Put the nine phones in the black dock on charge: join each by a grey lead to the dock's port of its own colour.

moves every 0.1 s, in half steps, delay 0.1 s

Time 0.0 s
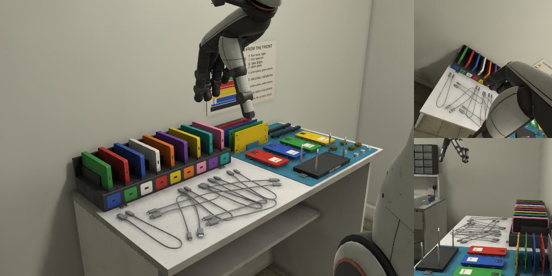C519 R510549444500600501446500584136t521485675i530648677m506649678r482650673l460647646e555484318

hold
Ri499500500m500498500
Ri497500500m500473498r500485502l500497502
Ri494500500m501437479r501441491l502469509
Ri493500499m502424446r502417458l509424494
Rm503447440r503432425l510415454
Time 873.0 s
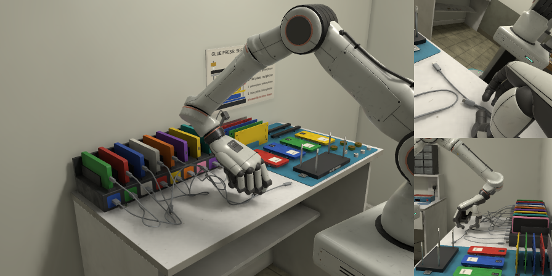C519 R531638510512599508579495438010t525544655i525589656m509562606r486557594l470555585e558516467

R511504507496492498500t500503499i500498499m500500499r500500499l500500499
R521510512494486498500t500501500i500499500m499500500r500499500l501500500
R525512514492482497500t500503499i500498499m500500499r500500499l500500499
R525512514492482495500t500505498i500495498m500500496r500500496l501501497
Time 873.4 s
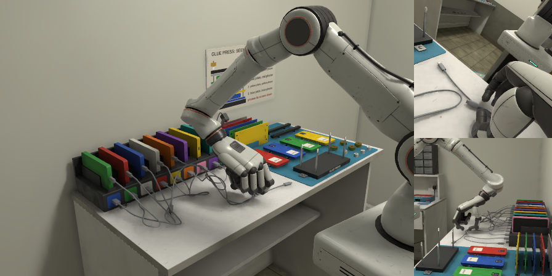C519 R534639512513599506583492444008t525546654i525588656m509562605r486557594l470555584e558517468

R515514507t501507497i501493497m500500495
R506514502t500498501i500501501m500500502r500500502l500500502
R502510498m500500503r500500503l500500502
R502508498t499494503i499504502m500500503r500500503l500499502
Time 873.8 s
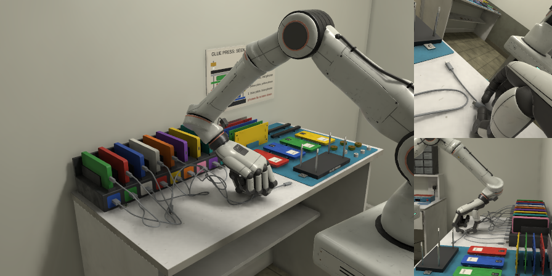C519 R536642513515599504586489450003t525549653i526585655m509561603r486557592l470556583e557519469

R502506498m500500501
hold
hold
hold
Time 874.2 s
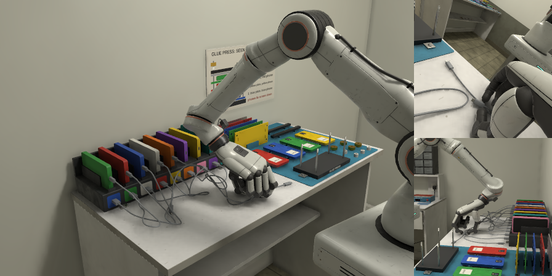C519 R536643513514599504586490450006t525548653i525588656m509561605r486557594l470555584e557519469

R502504500498498500500t499504501i500495500
hold
Rt500503501i501495500
Rt500502501i501495500
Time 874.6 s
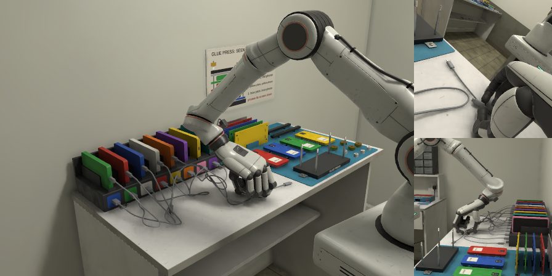C519 R536643513514599504586490450000t524551653i525584657m509561605r486557594l470555584e557519470

Ri500499500
Rt500498500i500499499
Rt500500499i500497498m500500498r500501498l500501498
Rm500500496r500500496l501501496
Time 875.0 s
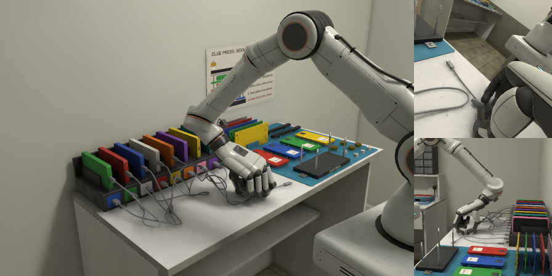C519 R536643513514599504586490450000t524551653i526583657m509561605r486557594l470555584e557519470

Rt500502500m500500495r500500496
Rm500500495r500500496l501501496
Ri500498500m500500496r500501496
R504500498500506500500m500501496l500501497
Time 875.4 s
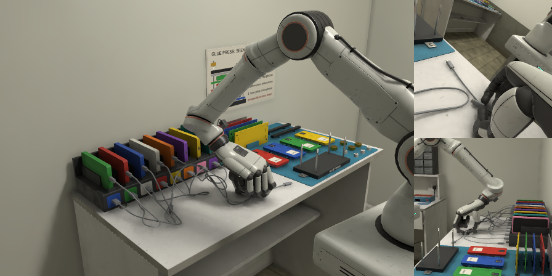C519 R536643513514599504586489450000t524551653i526581655m509562599r486557588l470557579e557520470

R508492499502516502500r499501497
R514490499502526502500t500503500m500501498r499501498
R518490497502532502500t500504499i500498499m500500498r499501498l500500499
R520494498502536502500t501504499i501497499m500500497r500501497l500500498
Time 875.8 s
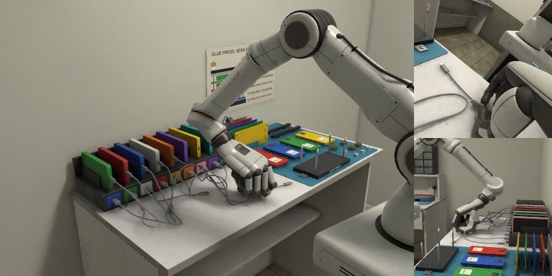C519 R538642513514599503579491439000t524552654i526580656m509563595r486558585l470558577e559519471

R520496498500536502500t501504498m500501496r500501497l500501497
R520498500500534502500r500501497
R520500500500534502500i500497499m500501497r500501497l500501498
R518504497500534500500r500502498l500501498
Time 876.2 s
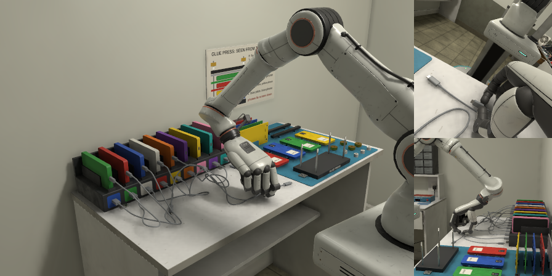C519 R542642513513599500560492420000t525552654i527579656m509564591r486559582l469559574e563518475

R518508499500534500500
R514508501502528500500
hold
hold
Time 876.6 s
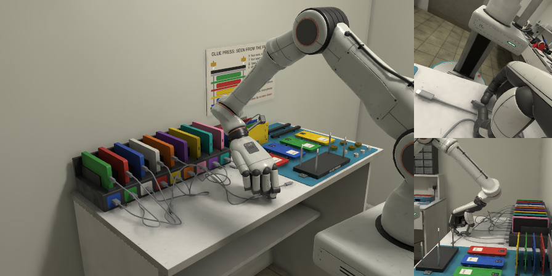C519 R544643512513599498540493409000t524552653i526579656m509564590r486561580l469560572e567518478

hold
R504502498498498502500t501503500m500500501l501499501
R506502500t501499501i500501500m500498506r499500504l500500503
R506504500498500502500t501495501i499506500m500500509r500495508l502496507
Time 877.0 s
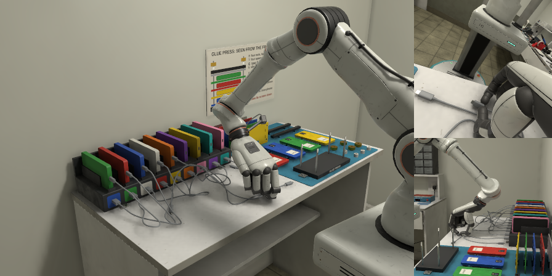C519 R545643512512599498541493409000t523552654i526579656m509564590r486561580l469559573e568518478

Rt501494501i499507500m500499508r500498507l501498506
R504502498t501493502i499506501
Rt502493502i500502500m499500503r500500503l500500502
R502502500t502493503m499500503r500500503l500500502
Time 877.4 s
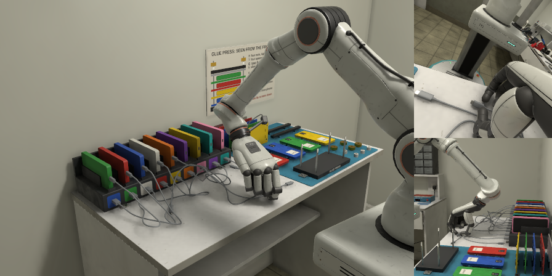C519 R545643512512599497540493409004t524549653i525587657m509562599r486558588l469557580e568518478

Rt501494503m500500503r500500503l500500502
Rt501494503m500500503r500500503l500500502
Rm500500503l501500502
Rr500499502l501500502
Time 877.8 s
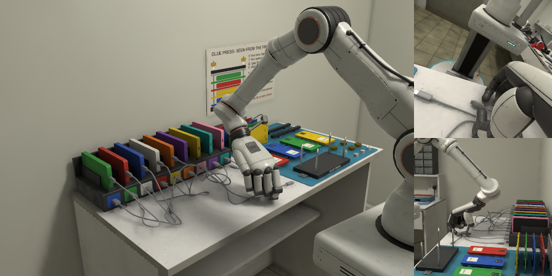C519 R545643512512599497540493409006t525547653i525587656m509562603r486558592l469556582e568518478

Rt500494503m500500502l501499502
hold
Rt500494504
Rt500494504
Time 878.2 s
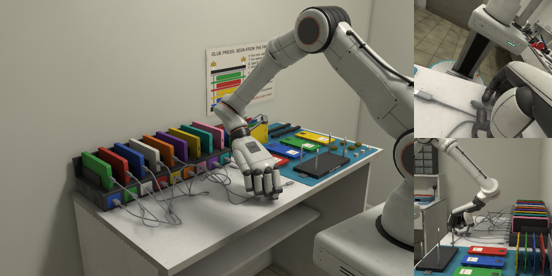C519 R545643512512599497540493409007t525547654i525587656m509562605r486557594l470555585e568518478

hold
hold
hold
hold
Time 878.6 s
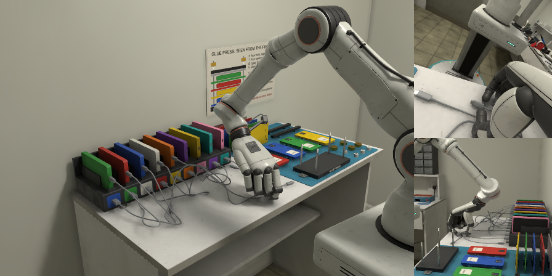C519 R545643512512599497540493409007t525547654i525587656m509562605r486557594l470555585e568517478

Rt500497502i500499500
R504504502500496500500t499503501i500495500
R508502503500492500500t499504500
R508504501498492500500i500495500
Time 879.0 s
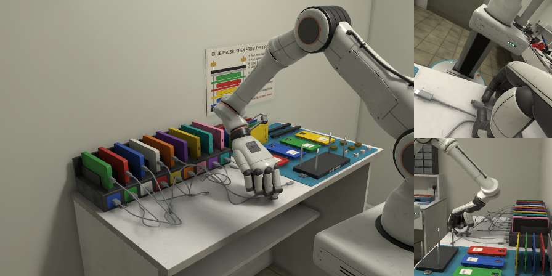C519 R545643513511599498541494409003t524549654i525585657m509562605r486557594l470555585e568517478

R508504501498494500500t501503500i501495500
R506504498i501495500
Rt501503501i500495500
Rt501501500i500498499
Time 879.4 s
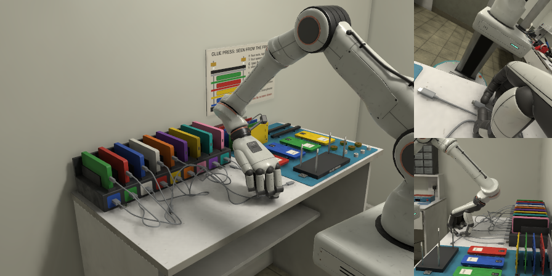C519 R546643513511599498544493411000t523551654i526580657m509562605r486557594l470555585e568517478

Rt501504498i500496497m500500496r500501496l500501497
Ri501495497r500500496l501500496
Rm500500495r500500496l501501496
Rm500500495r500500496l501501496
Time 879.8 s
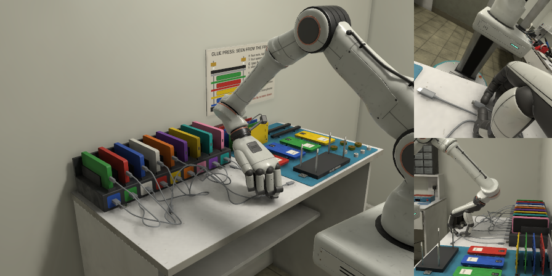C519 R546643513511599498544493411000t523551654i526579656m509562602r486557590l470556581e568517478

hold
R504504498500498498500t501504499m500500496r500501496l500501497
R500498498500488496500m500500496
R494494496502478496500m500500498r499502498
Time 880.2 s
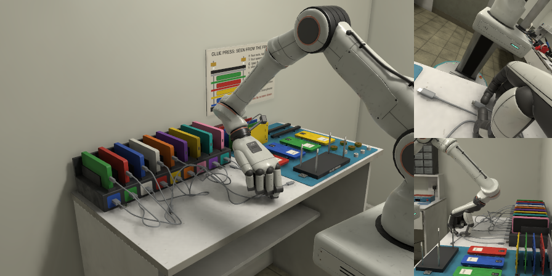C519 R546643513512599498545493411000t523551654i526579656m509562596r486558585l470557577e568517478

R489492493502470496500
R489492493502466496500t501504499
R486494495502464498500t501505498i500496499m500501499r500501498l500500499
R486498495502464498500t501506498m500501497r500501497l500501498
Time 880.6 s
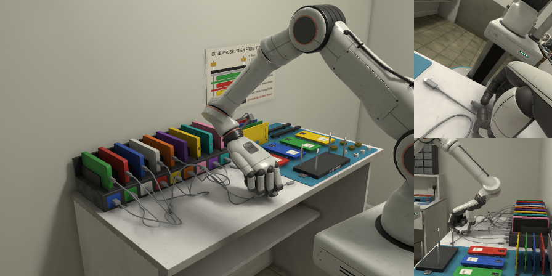C519 R544641512515599503564493423000t524551655i526578656m509562595r486559584l469558577e564517474

R486498495502466498500t501507497i501495498m500501497r500501497l500501497
R488498495504466500500m500501497r500501497
R488498497504466500500
R488500497502466498500
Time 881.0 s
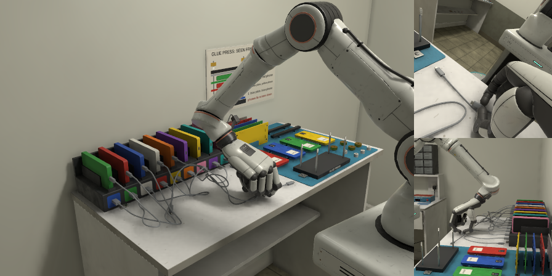C519 R541641512513599509581494442000t524551655i526577656m509564591r486560581l469559574e561515469

R488502497502468498500
R488502497502468500500m500500499r499501499l500501499
R492500497502478500500
hold
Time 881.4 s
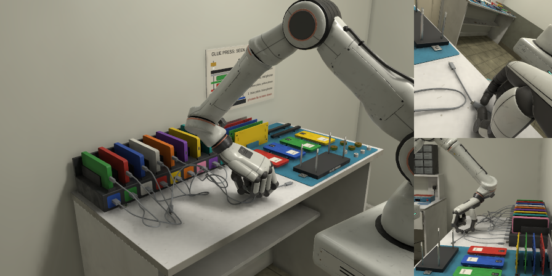C519 R538642511511599513593494463000t524552655i526577656m509564590r485561580l468560573e559513464

hold
hold
hold
R502492498
R500486500502498502500
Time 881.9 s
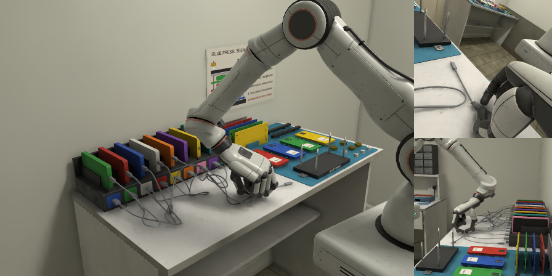C519 R537642511512598513593494464000t524552655i526577656m509564590r485561580l468560573e558513463

R498488502502496502500
R496494502502494500500
R494500502502494498500
R496502502502494500500
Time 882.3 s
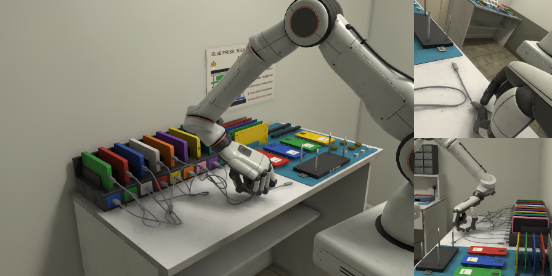C519 R536640512511598515594495467000t524551655i526577656m509564590r485561580l468560573e559512462

R500502502
hold
hold
R510496505500504500500
R519494512500506500500
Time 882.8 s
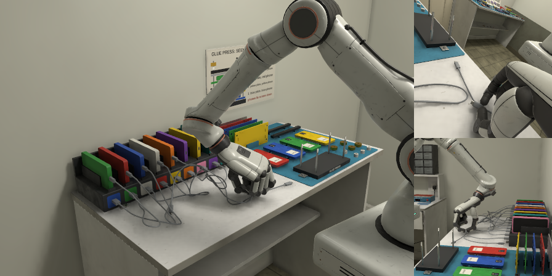C519 R535641512510598516595495469000t524551655i526577656m509564590r485561580l468560573e558512461

R525494514500508500500
R525496514500510500500
R521500512
R519504512500504500500
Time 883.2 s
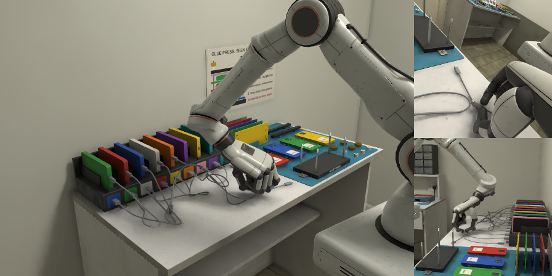C519 R540640515511598515593495464000t524551655i526577656m509564590r485561580l468560573e560512464

R511504507
R506500502
hold
hold
